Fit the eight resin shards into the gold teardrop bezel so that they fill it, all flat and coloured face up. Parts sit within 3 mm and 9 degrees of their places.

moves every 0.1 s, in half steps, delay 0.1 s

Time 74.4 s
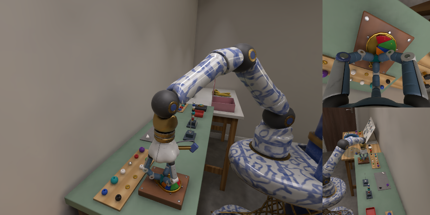C519 R505593346500600500455500410014t500485633i512507633m486507633e569501387

R500494500t500499500i501500500m499500500
R500490500t500498500i502501500m498501500
R500482500t500497500
R500474500t500496500i505503500m496502500
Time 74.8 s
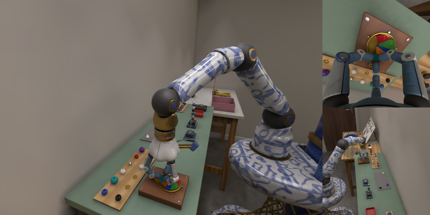C519 R505591346500600500455500410016t500484633i513507633m485508633e569501387

R500474500m497502500
R500480500
R500488500
hold
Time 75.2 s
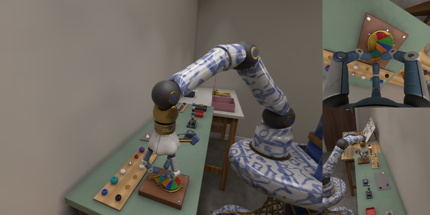C519 R505586346500600500456500410024t500480633i517510633m482510633e571499387

hold
hold
R498488503498502503500t500498500i501501500m499501500
R497476510495508509500
R492474521489522519500t500499500
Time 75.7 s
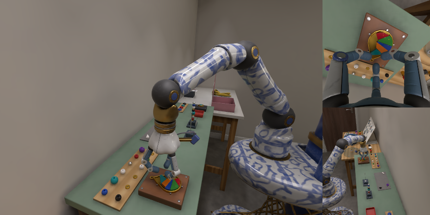C519 R505585346499600500455499411025t500480633i517510633m482510633e572498388

R485482533484536528500
R477486551478552533500
R472488563472564537500
R471492573467574532500
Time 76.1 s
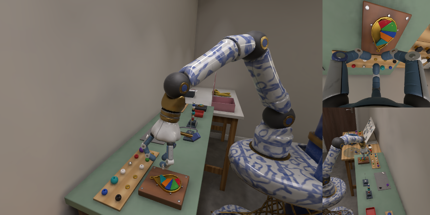C519 R501581353478597491435479427027t500479633i518511633m481511633e582490393

R472496579468578523500
R470498582470578512500
R471500581468576502500
R474500584469576498500
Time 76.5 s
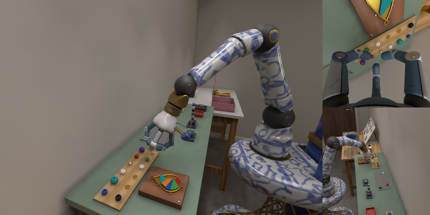C519 R494580370455589489413454482027t500479633i518511633m481511633e590484397

R475500585470576496500
R481500584470576496500
R483500585471576494500
R485500589472578484500
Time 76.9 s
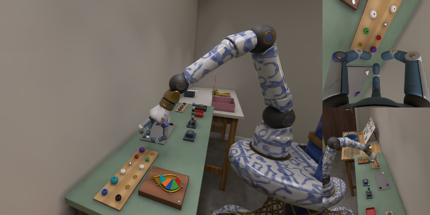C519 R488580389453588495420459544027t500479633i518511633m481511633e589485398

R486504587474578473500
R488514583477576464500
R491524578483570458500
R493532563488558458500
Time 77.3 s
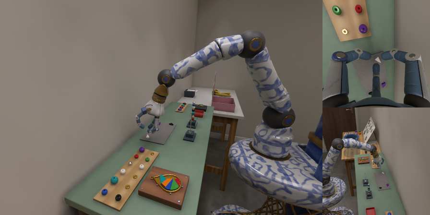C519 R486581409470595501456485588027t500479633i518511633m481511633e579491400

R496536546492544463500
R500540528496526475500
R499540513499512486500
R500524504
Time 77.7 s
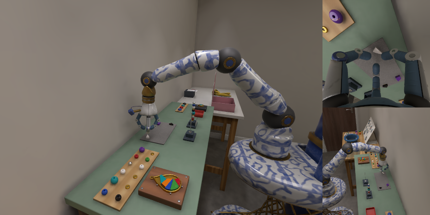C519 R485589420497600500487500599027t500479633i518511633m481511633e564504403

hold
R503500499
R501500498500500500500
R500500500
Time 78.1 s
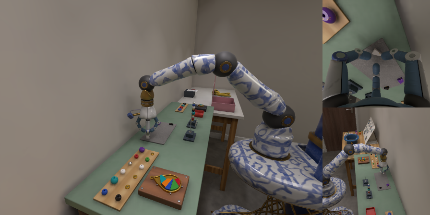C519 R486593420500600500488500599027t500479633i518511633m481511633e562507403

hold
Rt500503500i498498500m503498500
R498506499t500502499i497498498m503498498
R497514498t500502500i498499500m502499500
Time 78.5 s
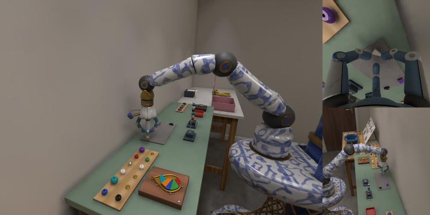C519 R486593420500600500489500599024t500480633i517510633m482510633e562507403

R497518498t500501499i498499499m502499499
R498518499t500502499i497499499m503498499
R500516500t500500499i499500500m501500500
R500512500t500500501i501500501m499501501
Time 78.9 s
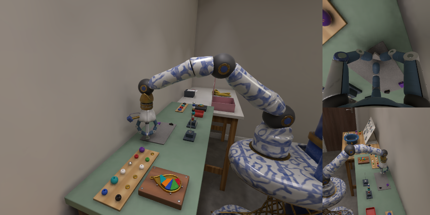C519 R485597420500600500489500599019t500482631i515509631m485508632e561509403

hold
hold
R502500501
hold
Rt500503500i498499500m503498500
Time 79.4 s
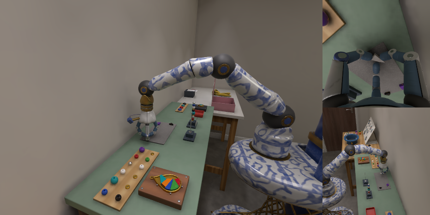C519 R485598420500600500489500599021t500482633i516509632m484509633e560509403

Rt500505500i496498500m504497500
Rt500505500i496498500m505497500
Rt500504500i496498500m505497500
Rt500504500i496498500m505497500
Rt500500499i499500500m501499499
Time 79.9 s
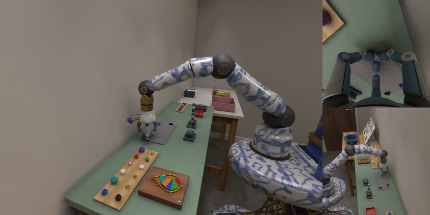C519 R485598420500600500489500599011t500487633i512507633m488507633e560509403

Rt500502498i496498497m504498496
hold
hold
Rt500501499m504499497
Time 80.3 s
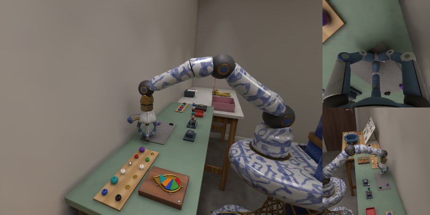C519 R485598420500600500489500599011t500487632i512507633m488506633e560509403

hold
hold
R500492500
R500480500
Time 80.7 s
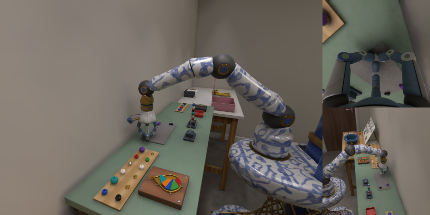C519 R485598420500600500489500599011t500487632i512507633m488506633e560509403

R499464497500498504500
R501454494501492510500
R503454483504478521500
R502460469507462532500
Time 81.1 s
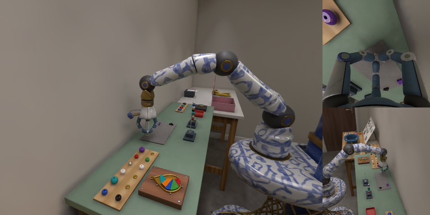C519 R485591419496600500486499599011t500487632i512507633m488506633e564505402

R503470455513446540500
R505478445519432543500
R507486437524422537500
R506494434530418532500
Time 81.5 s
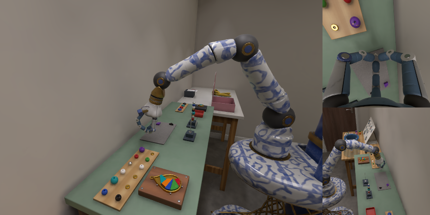C519 R485584410467594502451481585011t500487632i512507633m488506633e579491400

R505498431532418521500i495498496m505499497
R505500431533422508500
R507500432536420502500
R509500433536420502500
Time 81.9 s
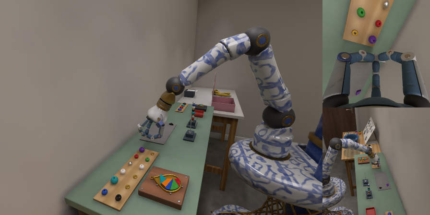C519 R486583395452588498417456534011t500487632i512506633m488506633e586487400

R511498434535422504500
R512500435535422504500
R515500435535420504500
R518500434534420506500
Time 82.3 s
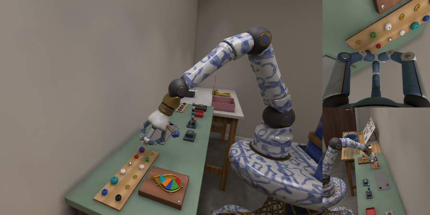C519 R488583380452588493418453469011t500487632i512506633m488506633e586486399

R519500437534422506500
R519500437535420504500
R519500437535420492500
R520502438536420482500
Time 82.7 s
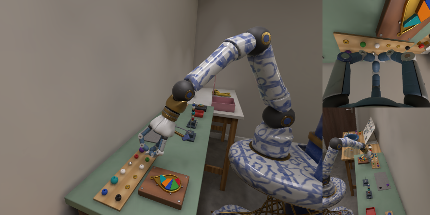C519 R493583365455588488457466416011t500487632i512506633m488506633e585487400

R521508440535422472500t500501500i496499497m504500498
R518512446532428465500
R514516457524440463500i495498497m505500498
R511518469517454466500m505500497
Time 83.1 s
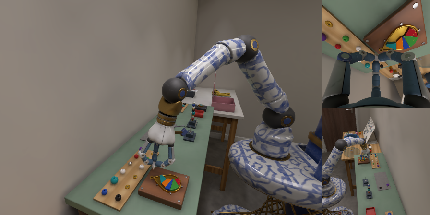C519 R498585352480598492510494401011t500487633i512507632m488506633e574495398

R508522482511472477500t500501499
R505522491507488488500
R504512498503496495500i496499498m504500498
hold
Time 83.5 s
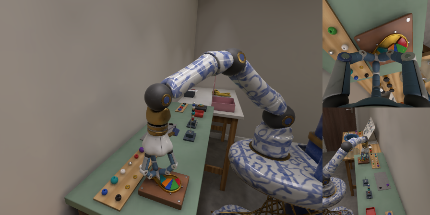C519 R500589348499600499532500405011t500487633i512506632m488506633e564505393

R500500500500500500500
hold
hold
hold
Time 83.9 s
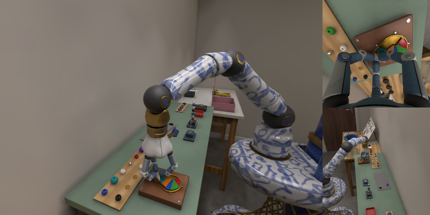C519 R500590347500600500533500406011t500487632i512507632m488506633e564506393

R500502500
R500506500500502500500
R498508499
R500508500
R504506500
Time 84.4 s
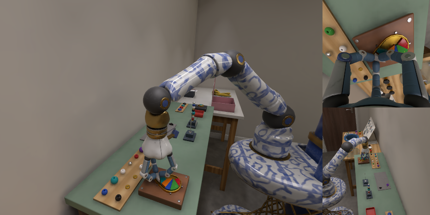C519 R500591347500600500532500405011t500487632i512507632m488506633e563506393

R506502501
R504502500
R500504500
Ri495499498
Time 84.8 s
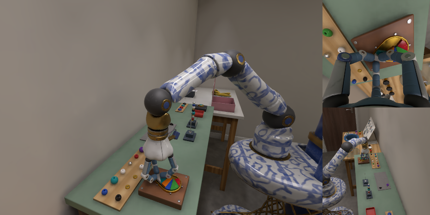C519 R501592347500600500532500405011t500487632i512507632m488506633e563506393

R500502500
R500506500i495499497
R500506500
R500498500i496499498m505499497
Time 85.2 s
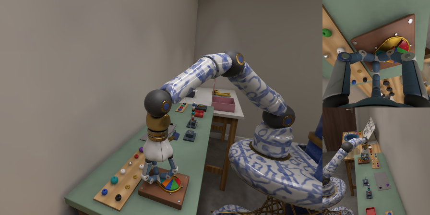C519 R501593347500600500532500405011t500487632i512507632m488507633e563506393

hold
hold
hold
hold
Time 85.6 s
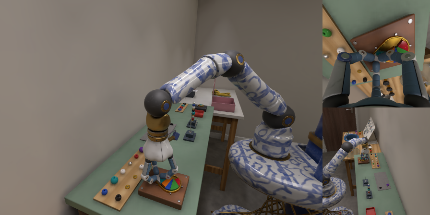C519 R501593347500600500532500405011t500487632i512507632m488507633e563506393

hold
R500498500t500501500i498500499m503499498
Rt500501500i499500500m501500500
R500494500t500499500i501500500m499500500
R500490500t500498500i502501500m498501500
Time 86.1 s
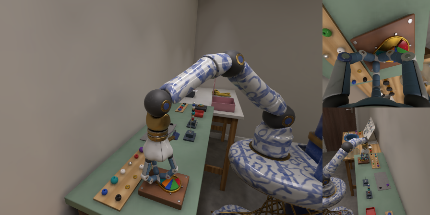C519 R501593347500600500532500405011t500487633i512507632m488507633e563506393

R500482500t500497500i503501500m497501500
R500474500t500495500i504502500m496502500
R502474501
R500480500
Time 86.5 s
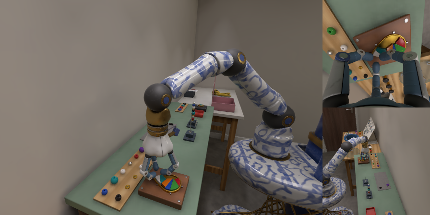C519 R500588347500600500532500405019t500483633i515508632m485508633e564505393

R500488500
Rm500500499
hold
hold
R497488505500504504500t500494500i504503501m495503500
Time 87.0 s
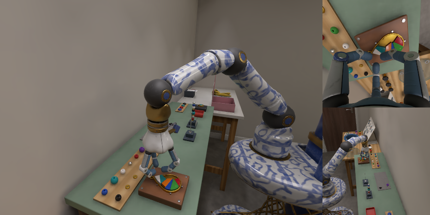C519 R501586347500600500532500405021t500481632i516509632m484509633e565504393

R495478513497508510500i505503500
R490476533491516520500i504503500
R482480554485526530500
R476482581482540538500
